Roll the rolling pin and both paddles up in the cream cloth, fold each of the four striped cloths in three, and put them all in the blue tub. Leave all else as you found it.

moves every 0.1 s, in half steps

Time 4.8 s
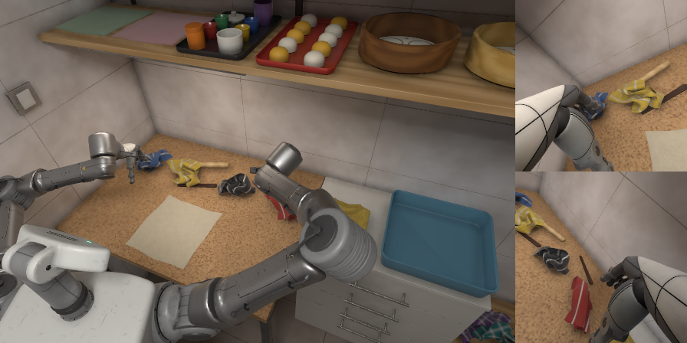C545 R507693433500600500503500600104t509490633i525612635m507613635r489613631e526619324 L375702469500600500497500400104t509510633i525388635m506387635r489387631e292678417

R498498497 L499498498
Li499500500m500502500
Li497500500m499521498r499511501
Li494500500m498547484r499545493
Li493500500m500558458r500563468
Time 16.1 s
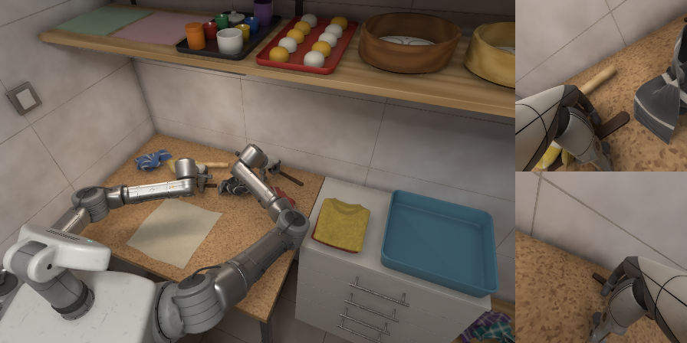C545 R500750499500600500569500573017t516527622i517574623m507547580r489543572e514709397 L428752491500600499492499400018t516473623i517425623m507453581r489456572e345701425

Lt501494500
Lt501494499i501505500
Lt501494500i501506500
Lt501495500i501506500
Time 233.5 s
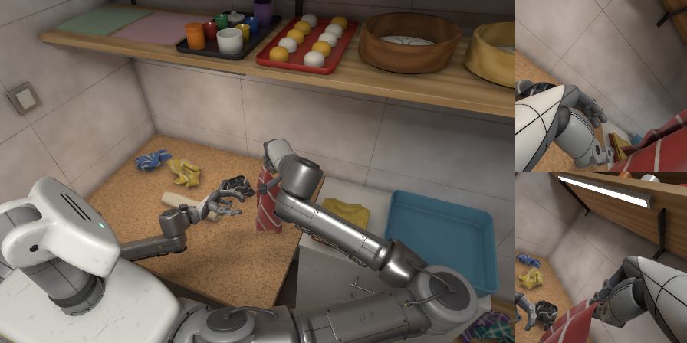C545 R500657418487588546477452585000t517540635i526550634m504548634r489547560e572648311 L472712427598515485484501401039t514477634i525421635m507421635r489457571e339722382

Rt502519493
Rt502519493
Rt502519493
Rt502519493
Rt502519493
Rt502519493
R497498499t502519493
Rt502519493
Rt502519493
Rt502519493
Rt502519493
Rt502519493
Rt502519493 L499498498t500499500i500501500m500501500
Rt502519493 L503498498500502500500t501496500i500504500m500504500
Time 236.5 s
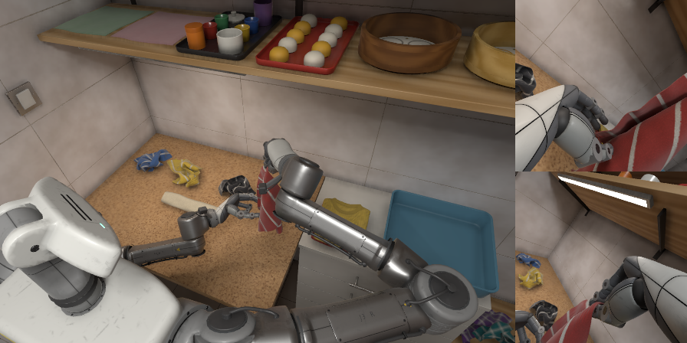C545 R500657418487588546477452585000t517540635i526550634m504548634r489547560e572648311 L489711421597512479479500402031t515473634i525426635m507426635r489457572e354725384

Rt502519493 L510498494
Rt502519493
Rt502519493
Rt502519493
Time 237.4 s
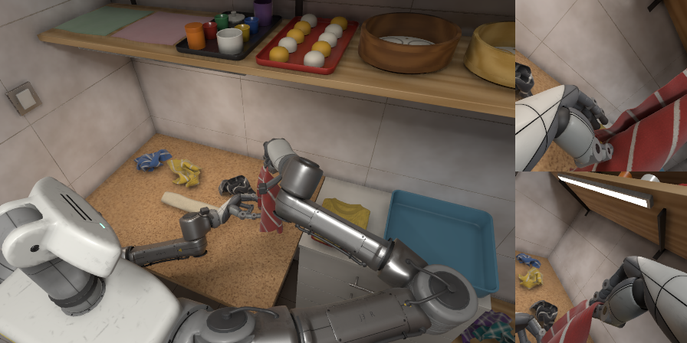C545 R500657418487588546477452585000t517540635i526550634m504548634r489547560e572648311 L491711421597512479479500402031t515473634i525426635m507426635r489457572e355726383

Rt502519493
Rt502519493
Rt502519493
Rt502519493
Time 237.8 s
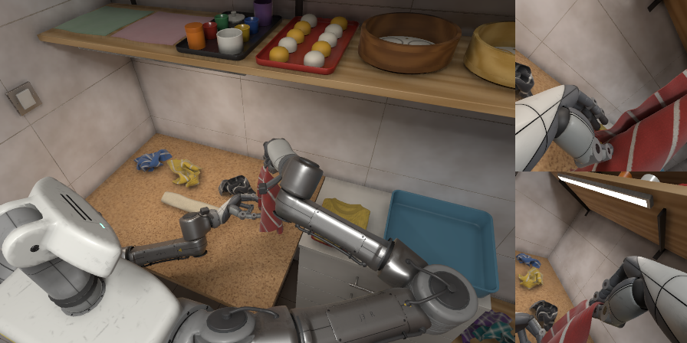C545 R500657418487588546477452585000t517540635i526550634m504548634r489547560e572648311 L491711421597512479479500402031t515473634i525426635m507426635r489457572e355726383

Rt502519493
Rt502519493
Rt502519493
Rt502519493
Rt502519493 Lt500497500i500504500m500503500
Rt502519493 Lt501496500i500505500m500504500
Rt502519493 Li500505500m500504500
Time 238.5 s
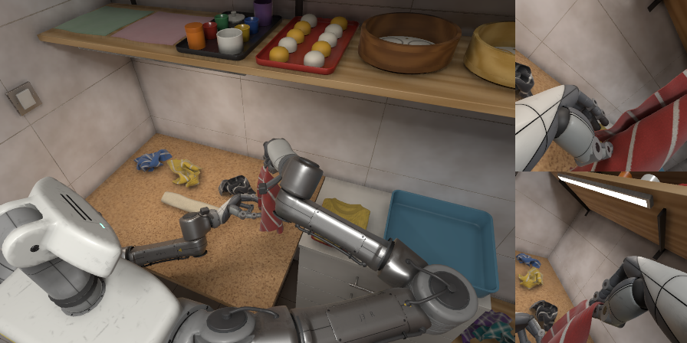C545 R500657418487588546477452585000t517540635i526550634m504548634r489547560e572648311 L491711421597512479479500402026t515471634i525429636m507428635r489457572e355726383

Rt502519493 Lt501497500i500505500m500504500
Rt502519493 Lt500497500i500505500m500504500
Rt502519493 Lt500497500i500505500m500504500
Rt502519493 Lt500497500i500506500m500504500
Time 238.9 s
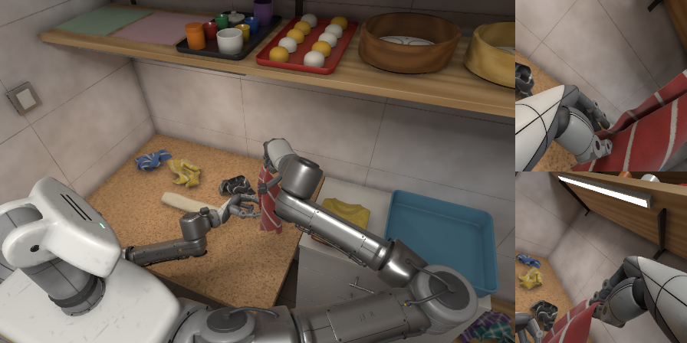C545 R500657418487588546477452585000t517540635i526550634m504548634r489547560e572648311 L491711421597512479479500402016t516467634i526435636m507433635r489457572e355726383

Rt502519493 Lt501497500i500506500m500504500
Rt502519493 Lt501497500i500506499m500504500
Rt502519493 Lt501497500i500506499m500504500
Rt502519493 Lt501497500i500505500m500505500
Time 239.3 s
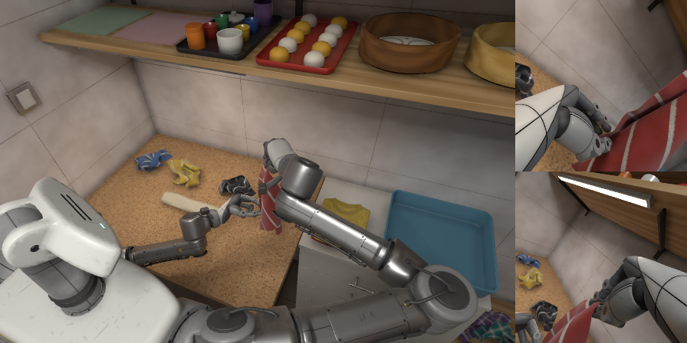C545 R500657418487588546477452585000t517540635i526550634m504548634r489547560e572648311 L491711421597512479479500402006t516463634i526443635m507438635r489457572e355726383

Rt502519493 Lt501497500m500505500
Rt502519493 Lt501497500i500504500m500505500
Rt502519493 Lt501497500i500505499m500505500
Rt502519493 Lt501497500m500505500
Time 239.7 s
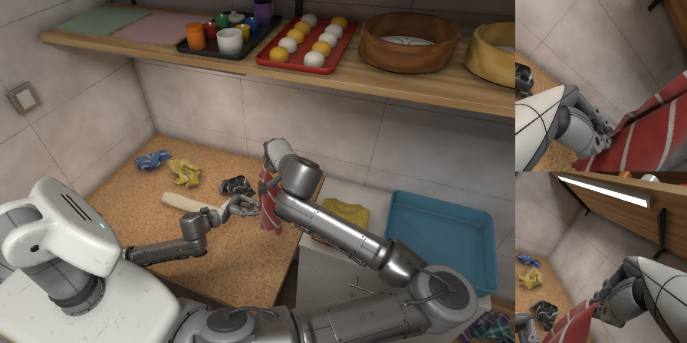C545 R500657418487588546477452585000t517540635i526550634m504548634r489547560e572648311 L491711421597512479479500402000t517461634i526447635m507444636r489457572e355726383

Rt502519493 Lt501496500m500505500
Rt502519493 Lt501495500
Rt502519493 Lt501496500
Rt502519493 Lt501492497i498505498m499505497r500500499
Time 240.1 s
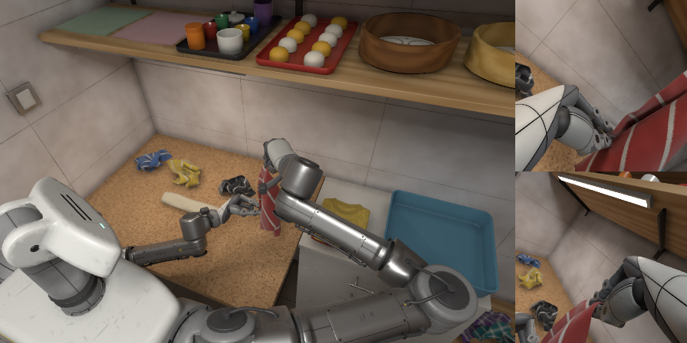C545 R500657418487588546477452585000t517540635i526550634m504548634r489547560e572648311 L491711421597512479479500402000t517461635i527447635m507446636r489457572e355726383

Rt502519493 Lt502485495i497508497m499508496r500500497
Rt502519493 Lt502480492i496510496m499511494
Rt502519493 Lt502480493r500500497
Rt502519493 Lt502480493m498509495r500500497
Rt502519493 Lt502480493r500500497
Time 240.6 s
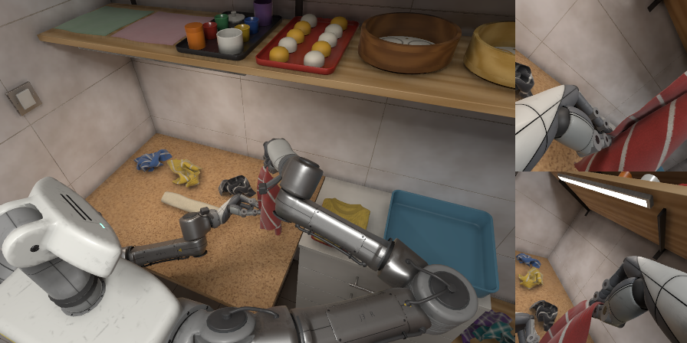C545 R500657418487588546477452585000t517540635i526550634m504548634r489547560e572648311 L491711421597512479479500402000t517460635i526449635m509448635r489457568e355726383

Rt502519493 Lt502480493r500500497
Rt502519493 Lt502481493r500499497
Rt502519493 Lt502481493r500499497
Rt502519493 Lt502481493r500499497
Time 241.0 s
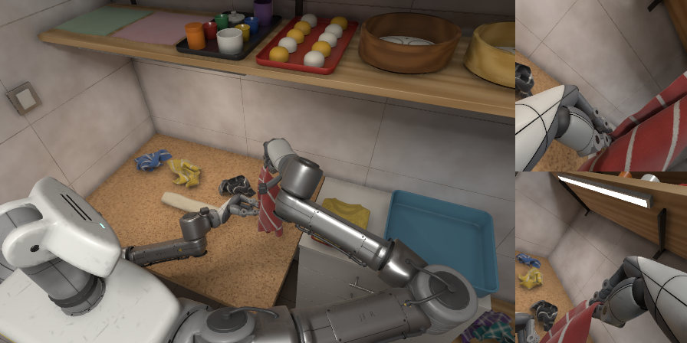C545 R500657418487588546477452585000t517540635i526550634m504548634r489547560e572648311 L491711421597512479479500402000t517460635i526449635m508448636r489456564e355726383

Rt502519493 Lt502480493
Rt502519493 Lt502480493r500499498
Rt502519493 Lt502481493
Rt502519493 Lt502481493r500498499
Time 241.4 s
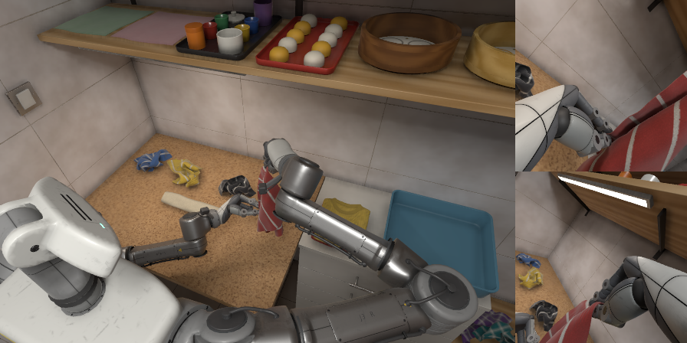C545 R500657418487588546477452585000t517540635i526550634m504548634r489547560e572648311 L491711421597512479479500402000t517460635i526449635m508448636r489455561e355726383

Rt502519493 Lt502481493
Rt502519493 Lt502480493
Rt502519493 Lt502480493
Rt502519493 Lt502481493
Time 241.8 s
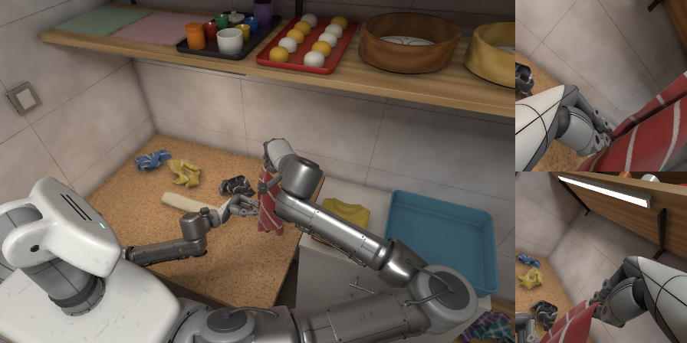C545 R500657418487588546477452585000t517540635i526550634m504548634r489547560e572648311 L491711421597512479479500402000t517460635i526449635m508448636r489453560e355726383

Rt502519493 Lt502481493
Rt502519493 Lt502481493
Rt502519493 Lt502481493
Rt502519493 Lt502481493
Rt502519493 Lt502480493
Rt502519493 Lt502480493
R496500498t502519493 L494496501501500502500t502481493
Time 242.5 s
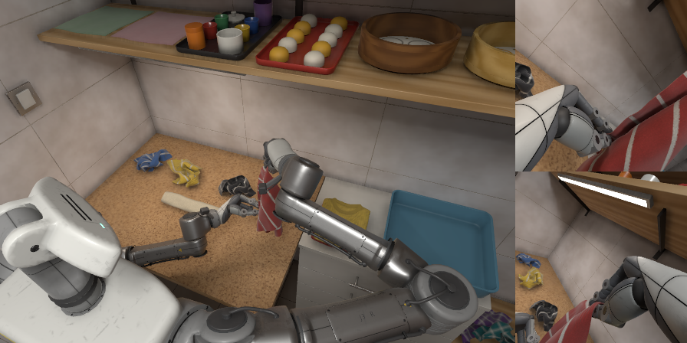C545 R500657418487588546477452585000t517540635i526550634m504548634r489547560e572648311 L491711421597512479479500402000t517460635i526449635m508448636r489453560e355726383

R497502495499502498500t502519493 L486496503503500505500t502481493
R497506495t502519493 L478494506506502510500t502481493e471464546
R496510493498504497500t502519493 L471492510506504515500t502481493e461450561
R496514493498506497500t502519493 L464486514508504518500t502480493e456438569
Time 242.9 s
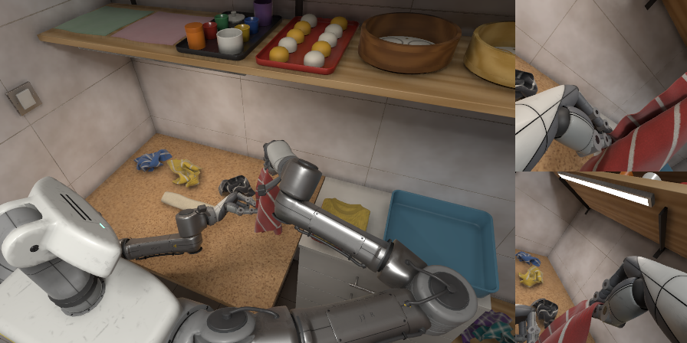C545 R500659417489588546478453585000t517540635i526550634m504548634r489547560e572649311 L487710422596519478478502403000t517460635i526449635m508448636r489453560e350720391

R497516490496506498500t502519493 L460486514510504522500t502481493e454430570
R499518489496506498500t502519493 L460482511513504523500t502481493e455422571
R499518489496508498500t502519493 L460480511511504524500t502481493
R497518490495508498500t502519493 L462480510511504524500t502481493
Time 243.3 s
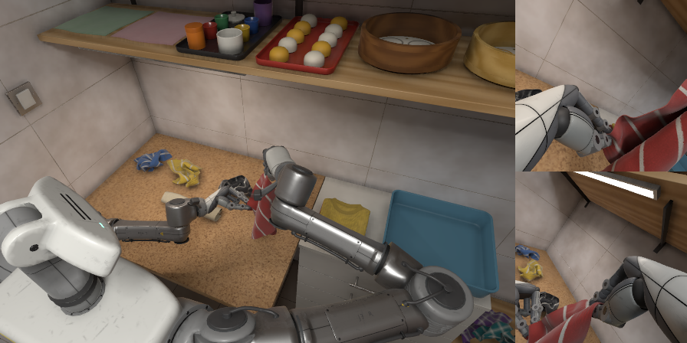C545 R500663415492590544481456588000t517540635i526551634m504548634r489547560e572651312 L479708425591535478475505403000t517460635i526449635m508448635r489453560e341705404

R497516490495506498500t502519493 L464478509511506524500t502481493
R497518490495506498500t502519493 L467478507511506524500t502481493
R499518489496508500500t502519493e497504506 L469476506512504525500t502481493
R499518489494508501500t502519493 L471474505512504525500t502481493
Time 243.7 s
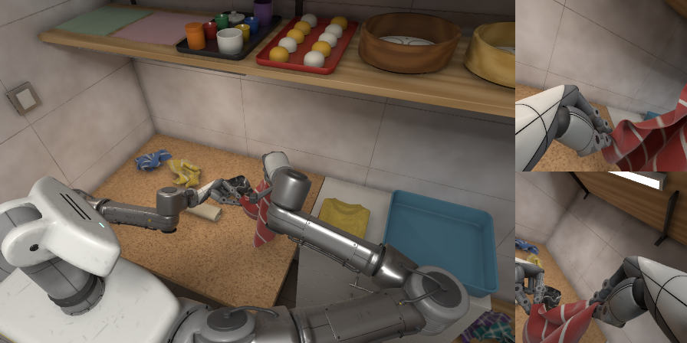C545 R500666414495591541485459590000t517541635i526551635m504548634r489547560e572652313 L473705427584550479471508405000t517460635i526449635m508448635r489453560e335688415

R500518488494508501500t502519493 L472474504512506525500t502481493
R499520489494508501500t502519493 L474474503514506524500t502481493e497410539
R499520489495508503500t502519493 L476472502515504526500t502481493e499414535
R499518489495508503500t502519493 L477468499515504526500t502481493e503418530
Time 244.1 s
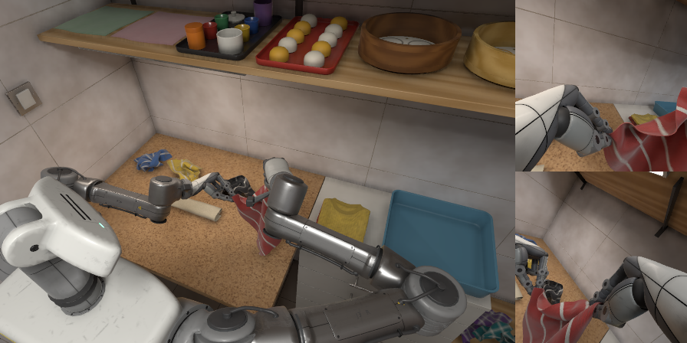C545 R500671412496593537491463592000t517541635i526551635m504548634r489547560e571654313 L466700428572567483466512407000t517460635i526449635m508448635r489453560e333671422

R499518489495508503500t502519493 L477466497517506525500t502481493e505422525
R499518489492508502500t502519493 L478462498518506524500t502481493
R499520489492508502500t502519493 L480460497518504524500t502481493
R500520488493508504500t502519493 L481460495521504525500t502481493
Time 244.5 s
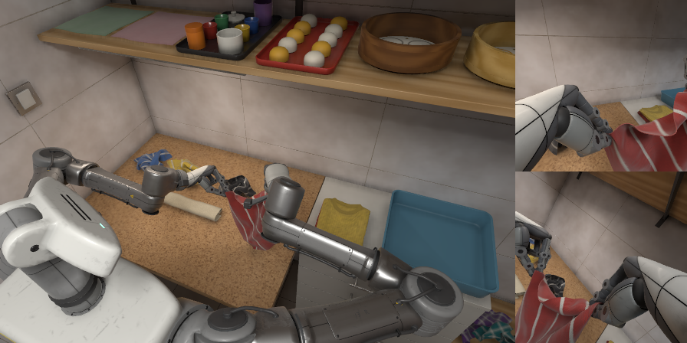C545 R500675410496594533497467594000t517541635i526551635m504548634r489547560e571656314 L462694428560579489461516409000t517460635i526449635m508448635r489453560e334656427

R500520488491508505500t502519493 L483458494521506525500t502481493
R500518488491508505500t502519493 L484458493520506523500t502481493
R500518491491508505500t502519493 L487458494519504521500t502481493
R501516493494506506500t502519493 L490464494515504519500t502481493e519446512
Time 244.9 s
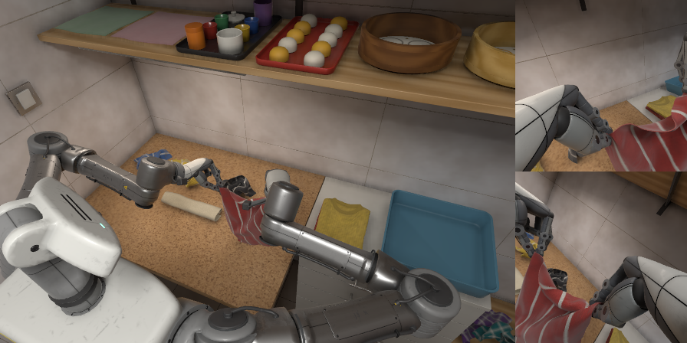C545 R501680408494596528504473596000t517541635i526551635m504548634r489547560e570658314 L457686428545589500455523414000t517460635i526449635m508448635r489453560e337643429

R499510494496506505500t502519493 L493472495513504515500t502481493e517452506
R499506494497504502500t502519493 L494482494509502511500t502481493e511470507
Rt502519493 Lt502481493
Rt502519493 L499494498t502481493
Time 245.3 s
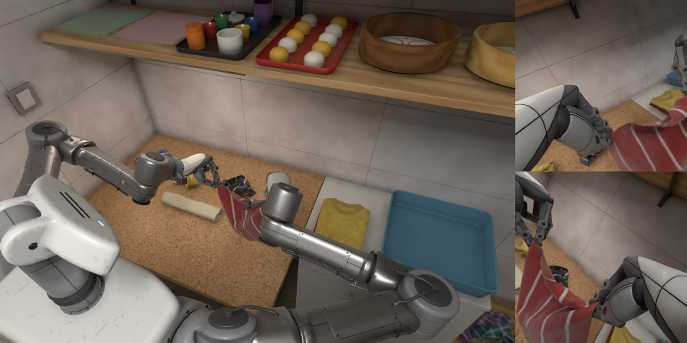C545 R501682407492596525508475597000t517541635i526551635m504548634r489547560e570658314 L456682427537593506451525416000t517460635i526449635m508448635r489453560e339636430

Rt502519493 Lt502481493
Rt502519493 Lt502481493
Rt502519493 Lt502481493
Rt502519493 Lt502481493
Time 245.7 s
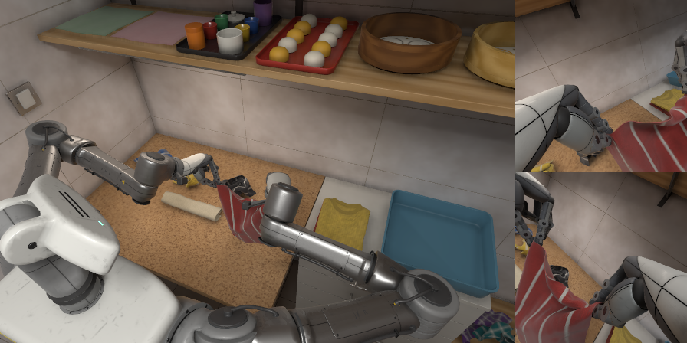C545 R501682407493597525507475597000t517541635i526551635m504548634r489547560e570658314 L456682428537593505451525416000t517460635i526449635m508448635r489453560e340637430

Rt502519493 L501498497t502481493
Rt502519493 Lt502481493
Rt502519493 Lt502481493
Rt502519493 Lt502481493
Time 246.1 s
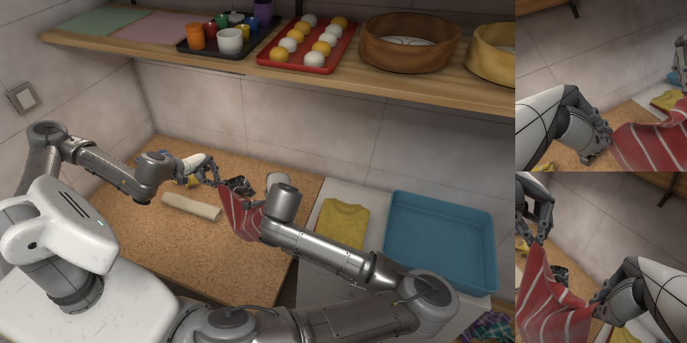C545 R501682407493597525507475597000t517541635i526551635m504548634r489547560e570658314 L456682427537593506451525416000t517460635i526449635m508448635r489453560e340637430

Rt502519493 Lt502481493
Rt502519493 Lt502481493
Rt502519493 Lt502481493
Rt502519493 Lt502481493
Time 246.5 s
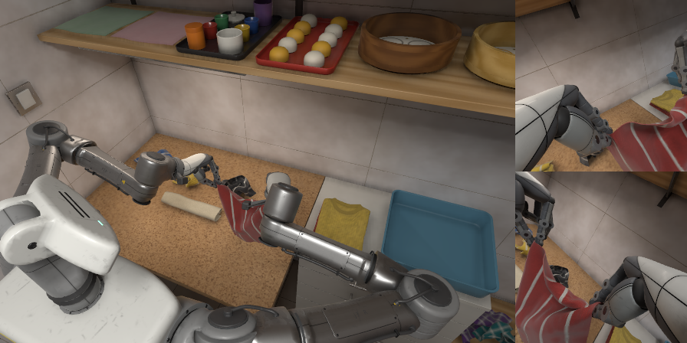C545 R501682407493596525507475597000t517541635i526551635m504548634r489547560e570658314 L456682427537593506451525416000t517460635i526449635m508448635r489453560e340637430

Rt502519493 Lt502481493
Rt502519493 Lt502481493
Rt502519493 Lt502481493
Rt502519493 Lt502481493
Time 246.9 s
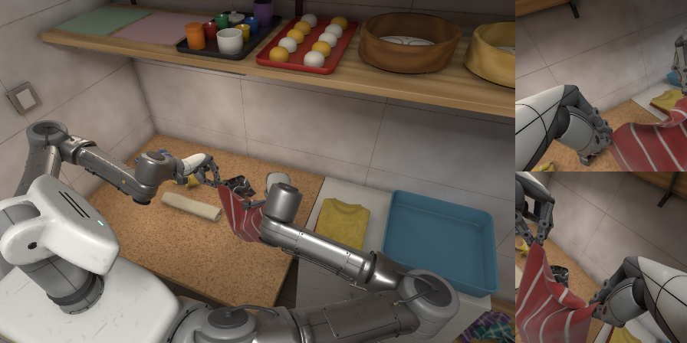C545 R501682407493597525507475597000t517541635i526551635m504548634r489547560e570658314 L456682427537593505451525416000t517460635i526449635m508448635r489453560e340637430

Rt502519493 Lt502481493
Rt502519493 Lt502481493
Rt502519493 Lt502481493
Rt502519493 Lt502481493
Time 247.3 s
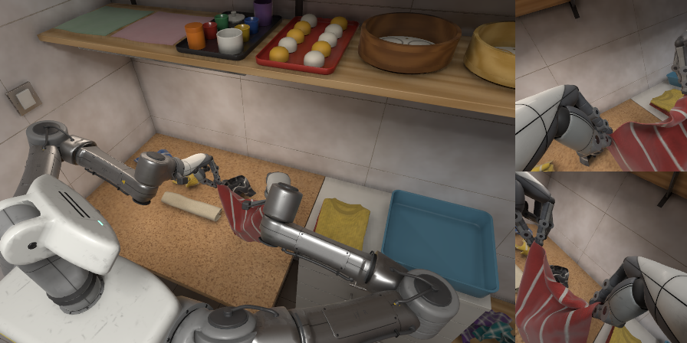C545 R501682407493597525507475597000t517541635i526551635m504548634r489547560e570658314 L456682427537593505451525416000t517460635i526449635m508448635r489453560e340637430

Rt502519493 Lt502481493
Rt502519493 Lt502481493
Rt502519493 Lt502481493
Rt502519493 Lt502481493
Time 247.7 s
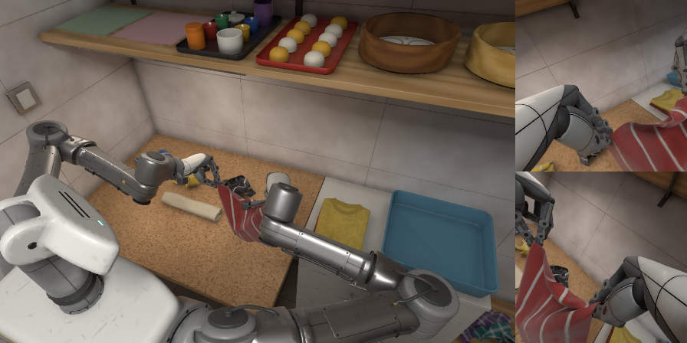C545 R501682407493597525507475597000t517541635i526551635m504548634r489547560e570658314 L456682427537593505451525416000t517460635i526449635m508448635r489453560e340637430

Rt502519493 Lt502481493
Rt502519493 Lt502481493
Rt502519493 Lt502481493
R504500495498504504500t502519493 L501500497498502501500t502481493
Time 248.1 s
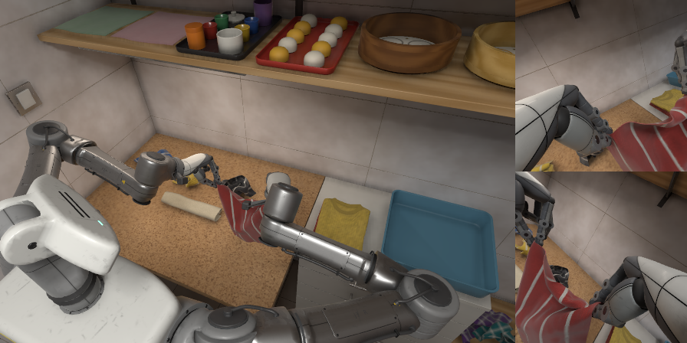C545 R501682407493597525507475597000t517541635i526551635m504548634r489547560e570658314 L456682427537593505451525416000t517460635i526449635m508448635r489453560e340637430

R512502493496510509500t502519493 L502502496496502505500t502481493
R521506493492516514500t502519493 L505506497493502508500t502481493
R529510490489520518500t502519493 L508510498493502511500t502481493
R530514492489522518500t502519493 L510514501491502512500t502481493
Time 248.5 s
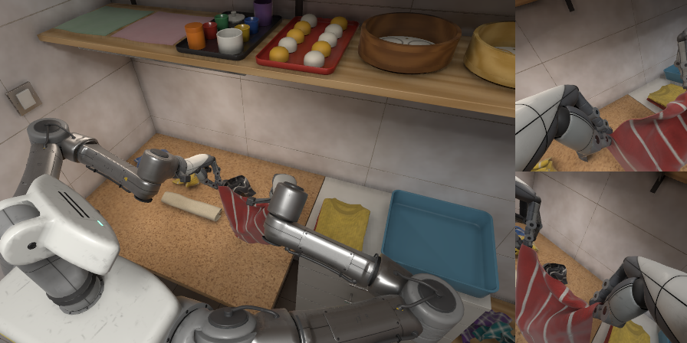C545 R504683406486597521519482596000t517541635i526551635m504548634r489547560e571658311 L457683427532595501449518416000t517459635i526449635m508448635r489453560e342635431

R528516493491520517500t502519493 L510516501490500510500t502481493
R520522498491514512500t502519493 L508518502491500508500t502481493
R511522503492506507500t502519493 L505522504494500506500t502481493
R504526507495502503500t502519493 L503526510496500505500t502481493
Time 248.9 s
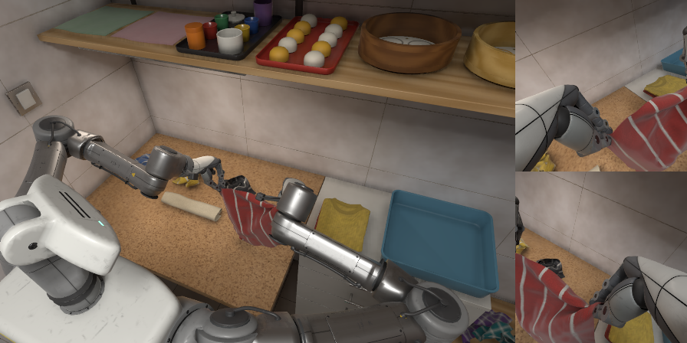C545 R509687405479596517530490595000t517541635i526551635m504548634r489547560e571659308 L459687428527596495448510415000t517459634i526449635m508448635r489453560e346634432

R504530511496500500500t502519493 L502532512t502481493
R505532513496500500500t502519493 L503534514497500502500t502481493
R504532516497500502500t502519493 L506534515t502481493
R504532516t502519493 L507532517498500501500t502481493
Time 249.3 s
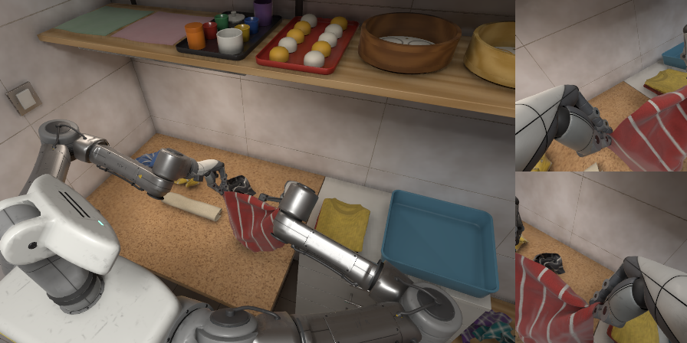C545 R510695408478597513530494595000t517541635i526551635m504548634r489547560e570663309 L460695431525597492448507415000t517459634i526448635m508448635r489453560e347638432

R507532517498500501500t502519493 L507532517498500501500t502481493
R507530517t502519493 L507528517498500501500t502481493
R507528517t502519493 L508528518t502481493
R508526518499502498500t502519493 L508526518t502481493e511512503
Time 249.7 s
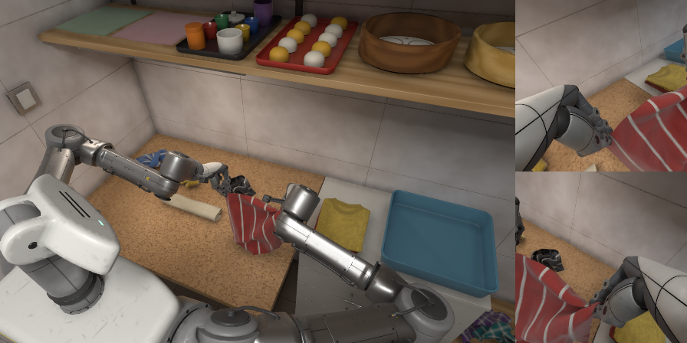C545 R512701412477597512530495595000t517541635i526551635m504548634r489547560e569667310 L462701435524597491448505415000t517459634i526448635m508448635r489453560e349643433

R509526520t502519493 L509524520500500500500t502481493
R508524523500500500500t502519493 L508524523t502481493
R511522524t502519493e494506513 L510522522t502481493
R510524522500500500500t502519493 L508524523498500501500t502481493
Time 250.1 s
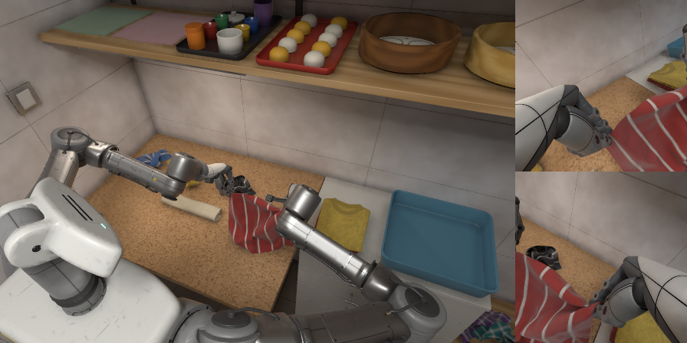C545 R514707417478597511531496595000t517541635i526551635m504548634r489547560e568670313 L464707440523597491448505415000t517459634i526448635m508448635r489453560e351645433

R508522523t502519493 L510522522t502481493
R508524523t502519493 L511522524t502481493
R511522524500500500500t502519493 L511524524t502481493
R511522524498500501500t502519493 L509524525t502481493
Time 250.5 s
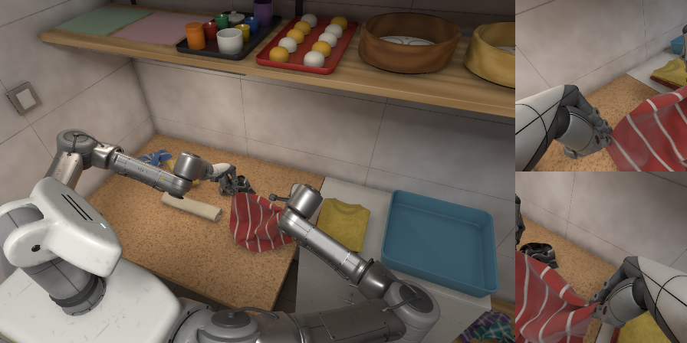C545 R516712422477597511530496595000t517541635i526551635m504548634r489547560e566672315 L467712445523597490447503415000t517459634i526448635m508448635r489453560e353648434

R509522525t502519493 L508522523500500500500t502481493
R508522523t502519493 L508522523t502481493
R510522522t502519493 L511522524t502481493
R511522524500500500500t502519493 L511522524498500501500t502481493
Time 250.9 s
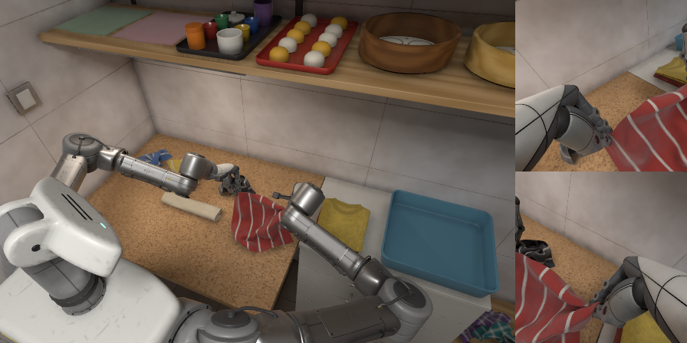C545 R518717427477597510530497595000t517541635i526551635m504548634r489547560e565675318 L469717449522597489447503415000t517459634i526448635m508448635r489453560e356651434

R511522524498500501500t502519493 L511520524t502481493
R509520525t502519493 L509520525t502481493e520504503
R509520525t502519493 L509522525498500501500t502481493e522508502
R512520525497502499500t502519493 L512520525t502481493e522508502
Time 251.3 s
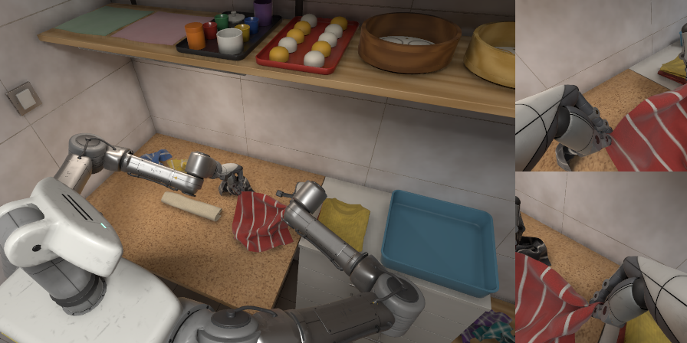C545 R521722433476597509530499595000t517541635i526551635m504548634r489547560e563676322 L472722455521597488447501415000t517459634i526448635m508448635r489453560e360653434

R512520525t502519493 L512520525t502481493
R509520525t502519493 L511520524t502481493
R511520524t502519493 L509520525t502481493
R509520525t502519493 L509520525t502481493
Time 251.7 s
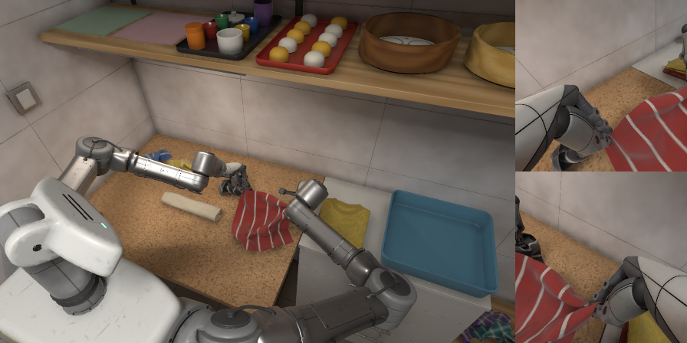C545 R524727438476597508531500595000t517541635i526551635m504548634r489547560e560678326 L474727461521597487447500415000t517459634i526448635m508448635r489453560e364655434

R510520526t502519493 L512520525t502481493
R512518525t502519493 L512518525t502481493
R512518525t502519493 L510518526t502481493
R512518525t502519493 L510518526t502481493
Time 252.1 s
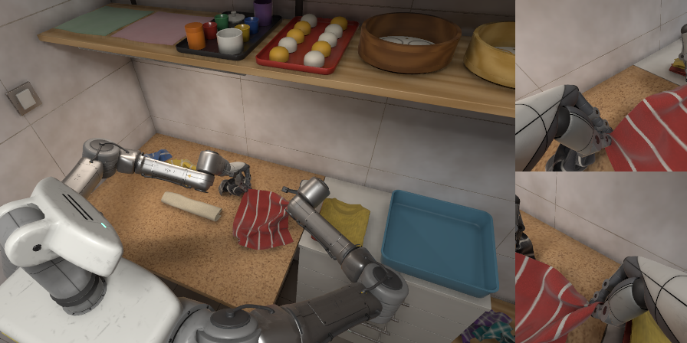C545 R526731443476597508531500595000t517541635i526551635m504548634r489547560e558680330 L477731466521597487447500415000t517459634i526448635m508448635r489453560e368658434

R510518526t502519493 L510518526t502481493
R509516525t502519493 L511518524t502481493
R510514522t502519493e487498526 L508516523t502481493e530504499
R507510517t502519493 L507512517t502481493e528500500
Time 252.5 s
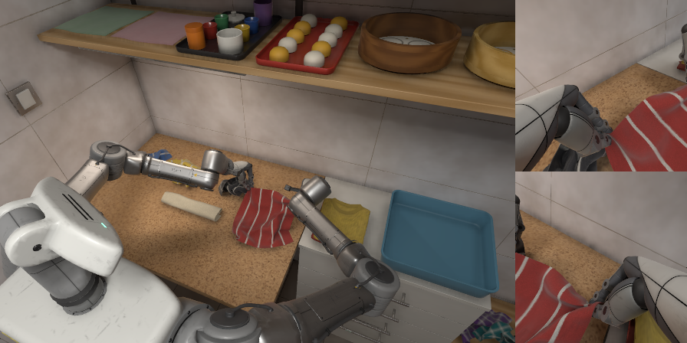C545 R529735449476597508531500595000t517541635i526551635m504548634r489547560e555680334 L479735472521597487447500415000t517459634i526448635m508448635r489453560e372659434

R505506513t502519493 L505506513t502481493e522506499
R502504508t502519493 L504502507t502481493
Rt502519493 L501500502t502481493
Rt502519493 Lt502481493
